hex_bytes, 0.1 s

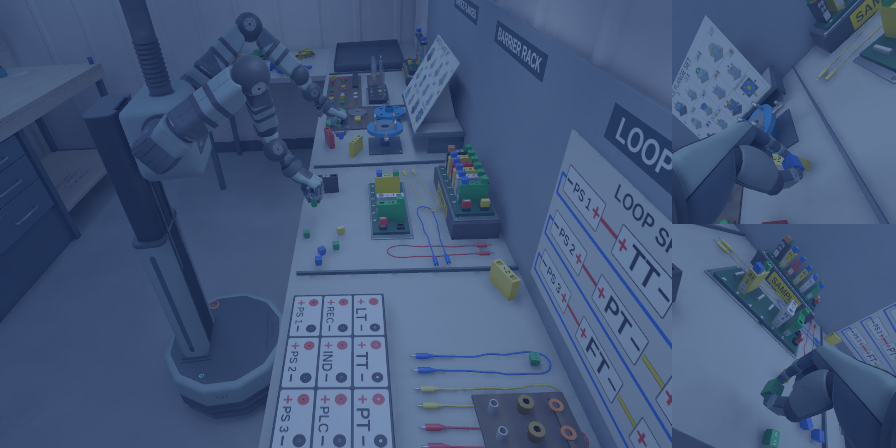R -115 702 1088, 1 100 0, 98 -1 -22, 8, tips 13 24 104, 13 51 105, 5 37 56, -8 34 50. L -27 668 1503, 0 100 0, -96 0 -28, 6, tips 13 -27 104, 13 -54 105, 5 -37 54, -8 -34 49. Base. Camera 796, -4 59 80, 100 7 0

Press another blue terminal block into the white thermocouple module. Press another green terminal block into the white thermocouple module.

7968CB76A7FF7FC79FFFF8008008008008008008008008008008007F391E83B7C97EB7EC85CFFF800800800800800800800800800800800800800800800
